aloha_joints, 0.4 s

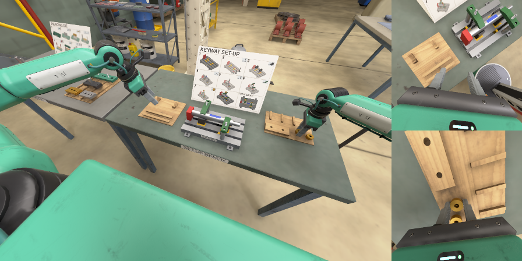R joints 89 38 -103 71 -87 76 -52, 713 -306 23, 0 0 -100, 100 -10 0, 31. L joints 102 83 -95 121 -82 70 -8, 509 374 191, 30 -30 -90, -71 -71 0, 55. Torso joints 634. Base. Camera 126 28 559, 59 23 -78, 36 -93 0
[1.781, 1.450, -1.661, 2.103, -1.436, 1.221, -0.136, 0.50, 1.545, 0.668, -1.802, 1.243, -1.515, 1.329, -0.902, 0.28, 0.634, 0.000, 0.000, 0.000]

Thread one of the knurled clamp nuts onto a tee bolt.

[1.781, 1.451, -1.661, 2.104, -1.436, 1.220, -0.136, 0.50, 1.560, 0.667, -1.798, 1.257, -1.511, 1.346, -0.906, 0.00, 0.634, 0.000, 0.000, 0.000]
